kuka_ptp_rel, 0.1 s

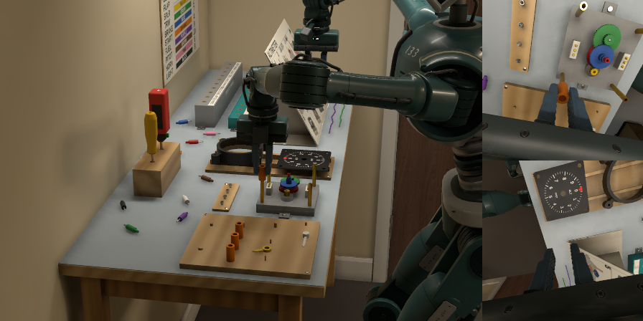R joints 136 58 -122 125 -66 85 -32, 351 -239 215, -1 -1 -100, 100 1 -1, 24. L joints 104 31 -110 104 99 -75 -19, 436 106 96, 0 0 -100, -100 -1 0, 16. Torso joints 408. Base. Camera 181 1768 809, 17 -91 -38, -98 -18 -1

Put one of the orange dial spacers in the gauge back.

L: PTP_REL {A1 -0.40, A2 -0.12, A3 -0.15, A4 -0.27, A5 -0.33, A6 0.26, A7 -0.09}
L: GRIP(7.9)
